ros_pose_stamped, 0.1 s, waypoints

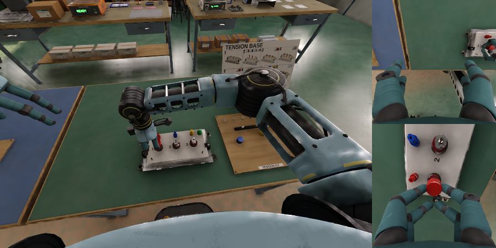R 386 93 97, 0 0 -100, -99 -15 0, 22, tips 18 -19 130, 19 19 131, -19 9 128, -19 -9 127. L 378 362 310, 0 0 -100, 0 -100 0, 112, tips 19 66 131, 19 -66 131, -19 -66 131, -19 66 131. Base. Camera 124 -7 571, 57 -8 -81, -13 -99 0
right_pose: {position: {x: 0.3862, y: 0.0932, z: 0.0966}, orientation: {x: 0.759, y: -0.651, z: 0.002, w: 0.001}}
right_gripper: {position: 0.0223}
right_thumb: {thumb_x: 0.0181, thumb_y: -0.0191, thumb_z: 0.1304}
right_index: {index_x: 0.0186, index_y: 0.0194, index_z: 0.1309}
right_middle: {middle_x: -0.0186, middle_y: 0.0091, middle_z: 0.1277}
right_ring: {ring_x: -0.0186, ring_y: -0.0091, ring_z: 0.1274}
left_pose: {position: {x: 0.3780, y: 0.3624, z: 0.3104}, orientation: {x: 1.000, y: 0.000, z: -0.001, w: 0.000}}
left_gripper: {position: 0.1117}
left_thumb: {thumb_x: 0.0186, thumb_y: 0.0661, thumb_z: 0.1310}
left_index: {index_x: 0.0186, index_y: -0.0661, index_z: 0.1310}
left_middle: {middle_x: -0.0186, middle_y: -0.0661, middle_z: 0.1310}
left_ring: {ring_x: -0.0186, ring_y: 0.0661, ring_z: 0.1310}
base: {forward: 0.0000, left: 0.0000, turn_left: 0.000}

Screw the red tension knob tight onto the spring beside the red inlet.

right_pose: {position: {x: 0.3980, y: 0.0917, z: 0.0950}, orientation: {x: 0.536, y: -0.844, z: 0.002, w: 0.002}}
right_gripper: {position: 0.0076}
right_thumb: {thumb_x: 0.0183, thumb_y: -0.0118, thumb_z: 0.1283}
right_index: {index_x: 0.0176, index_y: 0.0086, index_z: 0.1281}
right_middle: {middle_x: -0.0186, middle_y: 0.0106, middle_z: 0.1285}
right_ring: {ring_x: -0.0186, ring_y: -0.0109, ring_z: 0.1278}
left_pose: {position: {x: 0.3783, y: 0.3622, z: 0.3103}, orientation: {x: 1.000, y: 0.000, z: -0.001, w: 0.000}}
base: {forward: -0.0002, left: -0.0007, turn_left: 0.000}
